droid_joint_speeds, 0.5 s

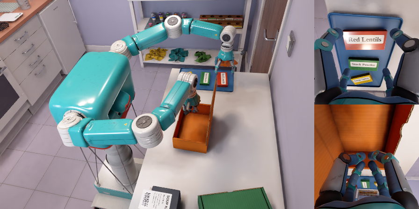R joints 101 24 -75 80 99 -78 -56, 468 53 112, 6 20 -98, -69 72 10, 11, tips 0 -12 123, 13 0 123, 0 13 123, -13 0 123. L joints 96 57 -95 53 -70 86 -27, 597 402 100, -1 0 -100, 77 -64 -1, 107, tips 0 60 124, 60 0 124, 0 -61 124, -60 0 124. Torso joints 385. Base. Camera 592 -751 973, -25 66 -71, 96 24 -11

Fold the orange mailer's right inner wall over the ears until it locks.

[-0.03, -0.37, 0.03, -0.51, -0.02, 0.09, -0.18, 1.00, 0.000, 0.014, -0.001, -0.015, 0.000, -0.001, 0.000, -0.016, -0.001, 0.015, 0.000, -0.001, 0.00, 0.00, 0.00, 0.00, 0.00, 0.00, 0.00, 0.15, 0.000, 0.000, 0.000, 0.000, 0.000, 0.000, 0.000, 0.000, 0.000, 0.000, 0.000, 0.000, 0.000, 0.000, 0.000, 0.000]
